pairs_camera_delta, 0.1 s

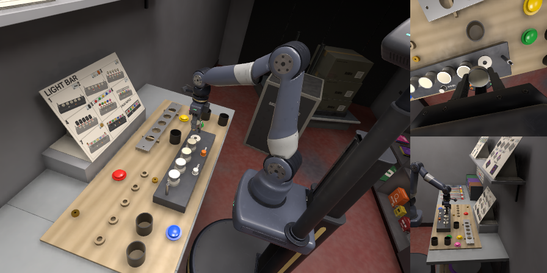R -43 -60 1042, -17 76 63, 27 -58 77, 44. Base. Camera 795, 17 -76 -63

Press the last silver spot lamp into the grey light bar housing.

position x=+8 y=+15 z=+32 rotation rx=+0.3 ry=+0.2 rz=-0.2 grip=-14 | base forward=+0 left=+0 turn_left=+0.0
